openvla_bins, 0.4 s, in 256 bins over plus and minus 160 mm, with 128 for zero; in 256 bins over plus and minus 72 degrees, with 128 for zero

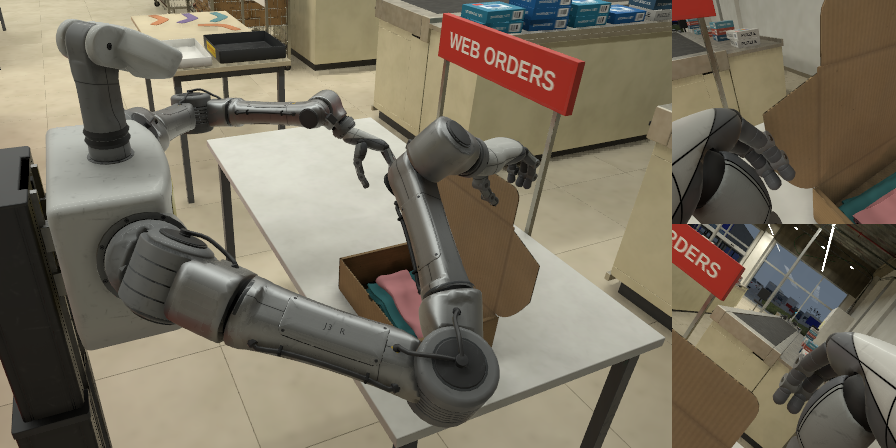R 304 -65 1037, 36 62 70, 74 -64 18, 42, tips 14 22 134, 25 79 135, 6 80 135, -11 81 131. L 105 -108 1453, 13 99 4, -99 13 -9, 41, tips 14 -22 134, 25 -79 136, 7 -80 135, -11 -80 131. Base. Camera 1696, 3 -85 -52

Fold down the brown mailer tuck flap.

124 84 178 130 141 132 102 128 128 128 128 128 128 128 128 128 128 128 128 146 104 151 99 98 103 102 128 128 128 128 128 128 128 128 128 128 128 128 128 128 128
